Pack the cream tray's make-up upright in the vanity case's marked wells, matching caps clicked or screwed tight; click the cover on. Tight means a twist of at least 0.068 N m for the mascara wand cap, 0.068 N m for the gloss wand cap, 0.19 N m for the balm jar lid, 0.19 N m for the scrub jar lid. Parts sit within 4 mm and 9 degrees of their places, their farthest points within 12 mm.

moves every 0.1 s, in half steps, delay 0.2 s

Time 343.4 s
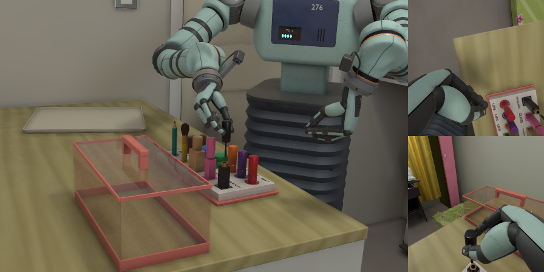C516 R518561483555570454437500423006t512526605i513553606m505537559e483541592 L559558476421547540458412521000t510466603i518462604m503458605e623528527

R501514504
R501524504
R501532502 Li501498500
R501532502
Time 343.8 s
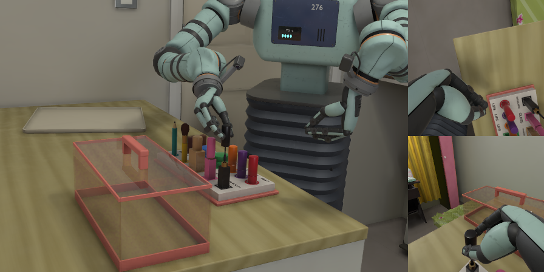C516 R518564484554570453437497423006t512526605i513553606m505537559e484543593 L559558476421547540458412521000t510466603i518462604m503458605e623528527

R501528502
R501520504
R501510504
R501504502e500494496 Li500498500
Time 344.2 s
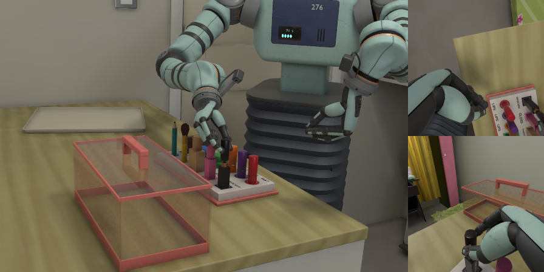C516 R518572484554570453437497423006t512526605i513553606m505537559e485546593 L559558476421547540458412521000t510466603i519462604m503458605e623528527

hold
hold
hold
R501494502t500502499i501498499
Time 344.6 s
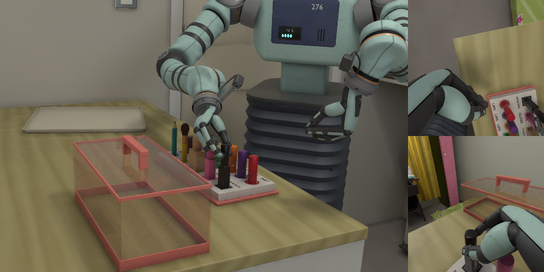C516 R518573484554570453437497423006t512527605i513553606m505537559e485545593 L559558476421547540458412521000t510466603i518462604m503458605e623527527

R500494504t499500500i500499500
R500494504t500499500i500501500
Rt500498500i499502500
R501494502t501498500i500503500
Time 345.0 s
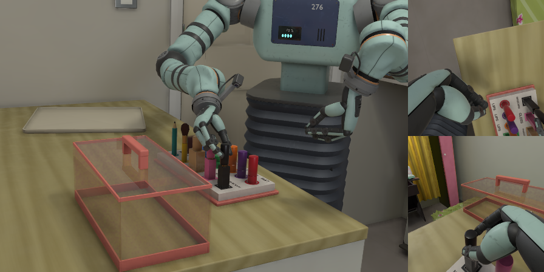C516 R518573484554570453437497423007t512525605i513554606m505537559e485545594 L559558476421547540458412521000t510466603i518462604m503458605e623527527

R500492504t501497500i500503500
R491480510t500496500i500504500m500500501
R485464517t500497500m500500502
R482442520i500501500
